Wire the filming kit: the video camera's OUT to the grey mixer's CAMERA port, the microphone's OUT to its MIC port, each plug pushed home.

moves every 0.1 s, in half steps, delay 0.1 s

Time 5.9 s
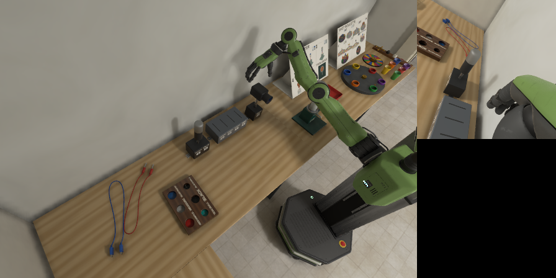C555 R576691484500600500407500463096t515488623i521606624m504606625r487607622e639683455

hold
Rm500498500
Ri498500500m500481499r500489501
Ri496500500m500456485r500458494
Ri495500500m502446462r502437467
Rm502461457r503451448
Ri498500500m502484470r502480459
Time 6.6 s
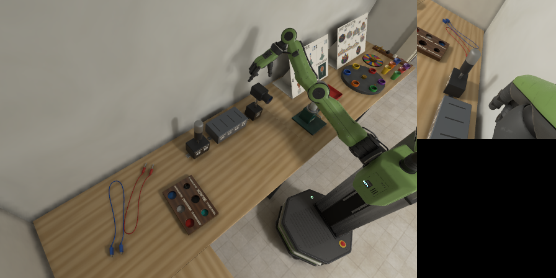C555 R576691484500600500407500463076t515488623i517605624m505552598r489549601e639683455

Rr501497481
Rm500499494r500499493
Rm500500496r500500495
Rm500500497r500501496 B502500501
B508500504
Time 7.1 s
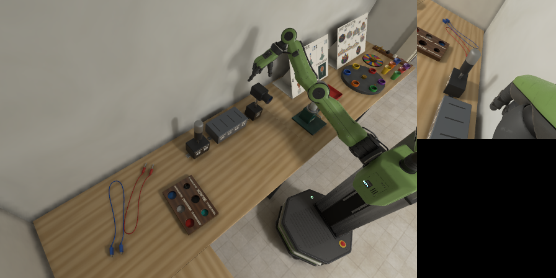C555 R576691484500600500407500463072t515488623i515606624m506544575r490540567e639683455

B517500507
B527500511
B535500515
B542501519
B549501522
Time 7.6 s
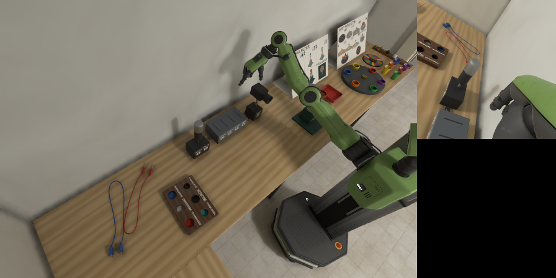C555 R561691474500600500408500460072t515488623i515606624m506544574r490540566e628683448

R498500495 B556501523
B561501525
B566502528
B569502530
B571502530
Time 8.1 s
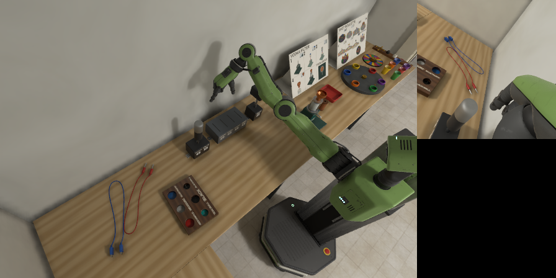C555 R519691441500600500413500450072t515488623i515606624m506544574r490540566e586683420

B573502530
B574502531
B573502530
B570502530
B567502528
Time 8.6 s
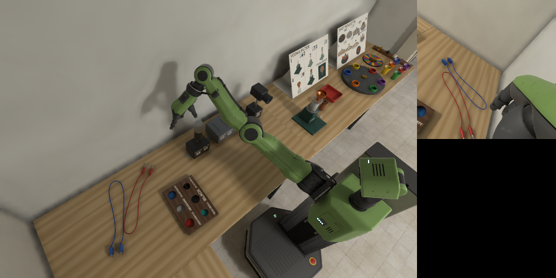C555 R482691405500600500419500442072t515488623i515606624m506544574r490540566e554683395

B563502527
R502498501 B559502524
B553501521
B546501518
R505498504 B538501516
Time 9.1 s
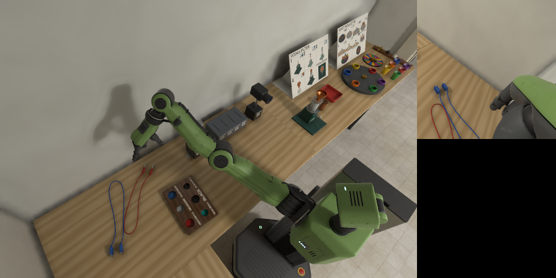C555 R452691369500600500424500435072t515488623i515606624m506544574r490540566e524683364

B530501513
B522501508
B513500504
B505500504
B500500515
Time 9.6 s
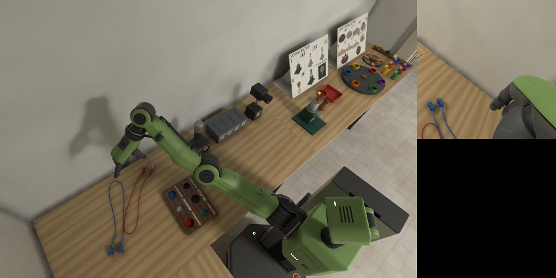C555 R441691355500600500427500432072t515488623i515606624m506544574r490540566e511683350

B499500533
R499500493 B500500549
B500500552
R499500493 B500500544
R503498503 B500500525
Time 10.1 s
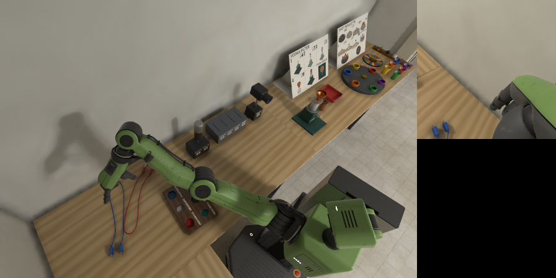C555 R436691329500600500436501423072t515488623i515606624m506544574r490540566e507683336

hold
R501500507
hold
hold
hold
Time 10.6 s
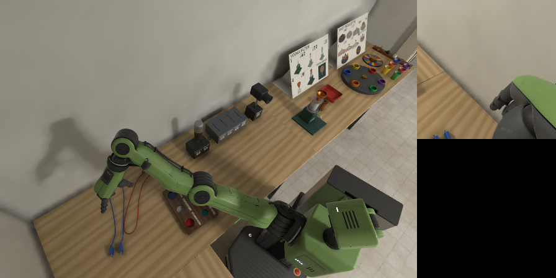C555 R436691325500600500438500421072t515488623i515606624m506544574r490540566e505683331

R495498498504512502500t500505501i500496501
R486498498507524503500t500512501i500489501
R477502492511538505500t500513501i500488501
R473508486512550508500t500513500i500487500
R471516482510554511500t500512500i500487500
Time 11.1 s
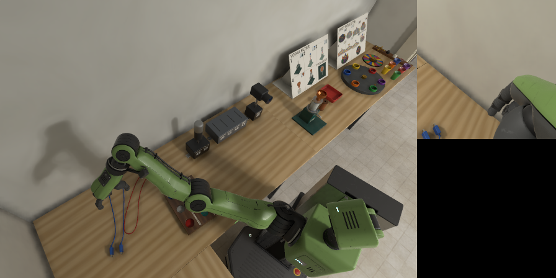C555 R432691324498600506423502436053t515500624i515593625m506544574r490540566e503688327

R468526479509554515500t500513500i500487500
R465536480507554519500t500513500i500487500
R464544482505552524500t500511500i500490500
R461548485503550528500t500508500i500495500
R459554488500546533500t500501500i500497500
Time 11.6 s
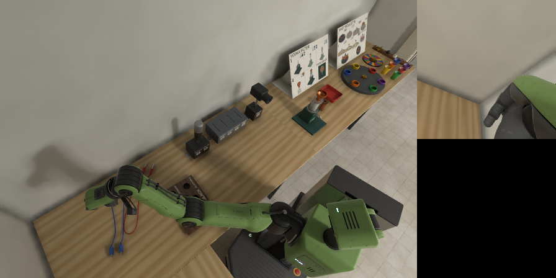C555 R422701319484597517402487484023t515520624i515573625m506544574r490540566e496714320

R456558491498542539500t500498500i499500500
R454562495496536542500t500504499i500493499m500500499r500500499
R453560497495528546500t500502500i500499500m501500500r500499500
R453558497492520547500t500507499i500494499m500500499r500500499
R456556495490510546500t500499500i500502500m500500501r500500501
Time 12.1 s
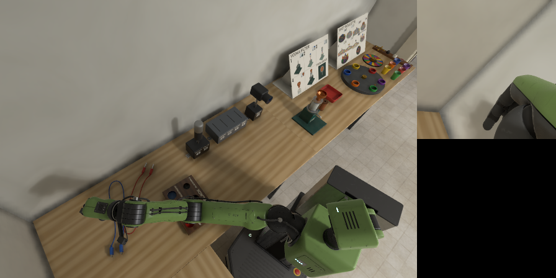C555 R410715318458588522412454512020t515522624i515570625m507544574r490540566e498733328

R460554495489500543500t500499500
R464552492486492540500i500503501
R467552490484482536500
R471554487484474530500
R478556486483468523500
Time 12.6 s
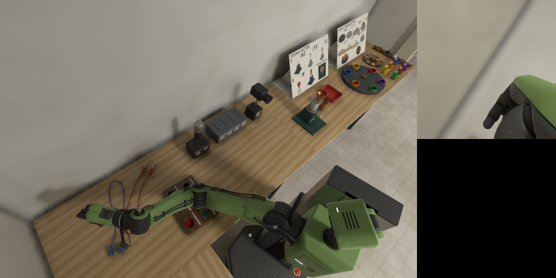C555 R399728316428569509433427514021t515522624i515572626m506543574r490540566e505743348

R487558485481462513500
R495558482480458504500
R504560482481454494500
R510562483481454483500
R519558487484456473500
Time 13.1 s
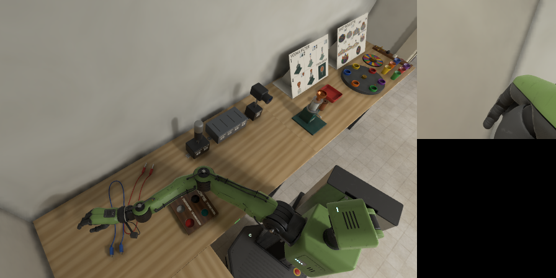C555 R398745310431564468432427501021t515522624i515572626m506543574r490540566e510730365

R525554489485458465500
R530548492487462457500
R533542495489468451500
R537534497495472447500
R539528496499478445500
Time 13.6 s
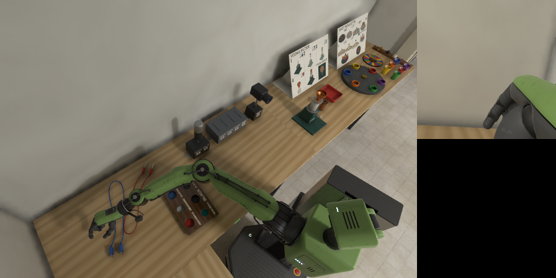C555 R406757308468577445413453484021t515522624i515572626m506543574r490540566e509716363

R540524494501484444500
R541522492505488445500
R535522491509492456500
R524522491510498469500
R513514495505500485500
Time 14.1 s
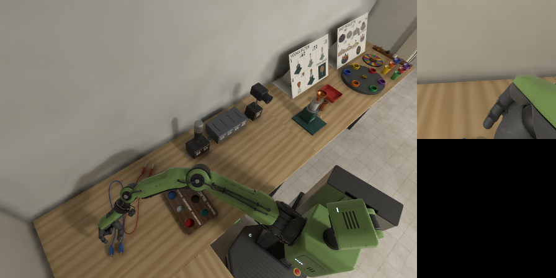C555 R417764306511584446404495473021t515522624i515572626m506543574r490540566e504705352

R504504500502500495500
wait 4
R501498498
hold
hold
hold
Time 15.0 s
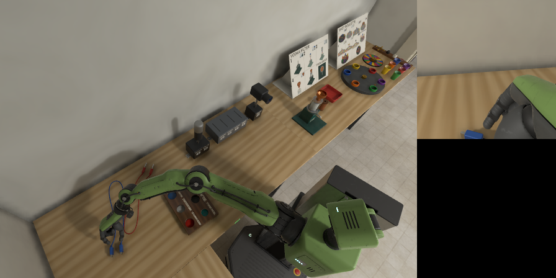C555 R418765306515584448404500473021t515522624i515572626m506543574r490540566e503704349

R506506496498498499500
R515514491496498498500
R521524488494496499500
R523528488494496499500
R520530489
R515526491498500499500
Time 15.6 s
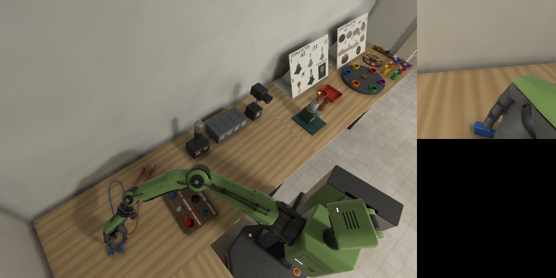C555 R422769304517582445404500471021t515522624i515572626m506543574r490540566e504706352

R511524494
R507520499
R508512501498498499500
R511502505495496498500
R515496507493492497500
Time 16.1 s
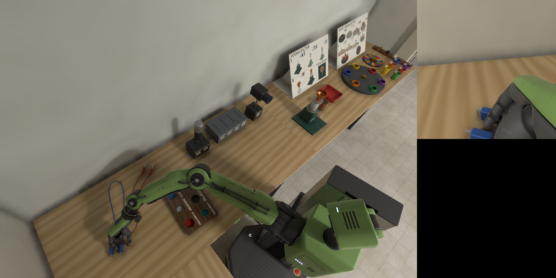C555 R425775303517581445405500470021t515522624i515572626m506543574r490540566e505708354

R516494507491490496500
R518494508491490496500
R518498508491492496500
R521500507492492499500
R521502507494492499500
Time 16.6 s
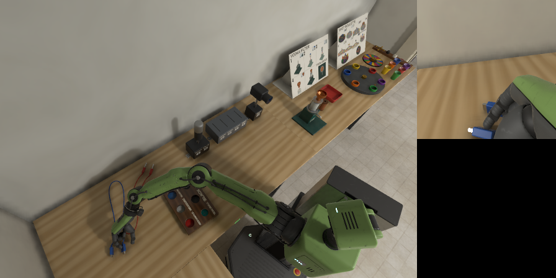C555 R429774304524576440407501463021t515522624i515572626m506543574r490540566e506712358

R513498506496494498500
R504494506
R485486513502502501500
R473480525505508502500
R466478533510510502500
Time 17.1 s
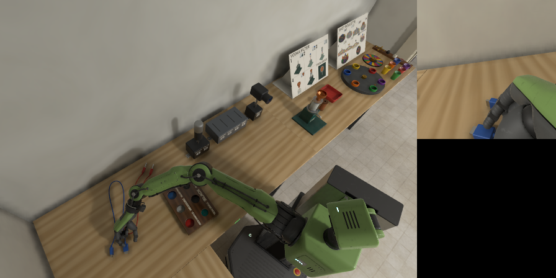C555 R431772307527575439408500460021t515522624i515572626m506543574r490540566e507713359

R466480533512510503500
R478488519
R492496507502502501500
hold
hold
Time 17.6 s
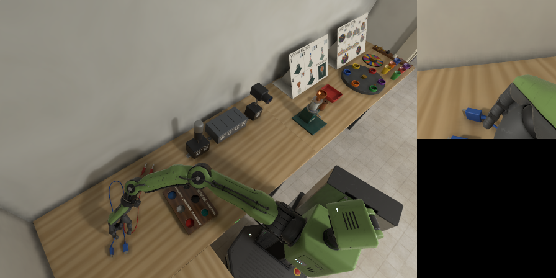C555 R424769313521579442406501466021t515522624i515572626m506543574r490540566e505711357

R503504488
R505508478498502499500
R507512470
R510516467500502500500
R509520471502502501500
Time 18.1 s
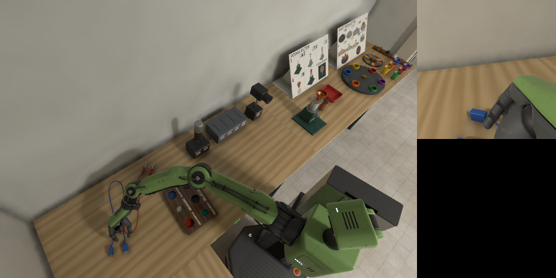C555 R425770309521578441406501467021t515522624i515572626m506543574r490540566e505711357

R508522477504502502500
R504522486504502502500
R501520492504502502500
R501518494504502502500
R502514496504502502500
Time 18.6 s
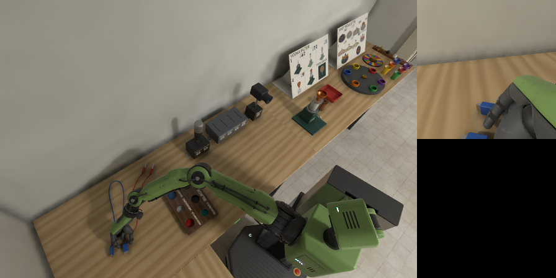C555 R427776304519580443405500469021t515522624i515572626m506543574r490540566e505710356

R501508498
hold
hold
Rt499503501i499495500
Rt499504501
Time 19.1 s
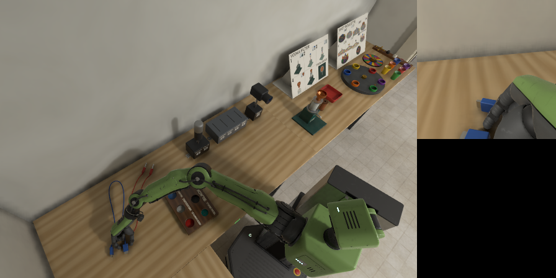C555 R427777304518581444405500470020t516522624i516572626m506543574r490540566e505710356

Rt499505500i499494500
Rt499507500i500493500
Rt499507499i501493499
Ri501492499
Rt499505500i500493500
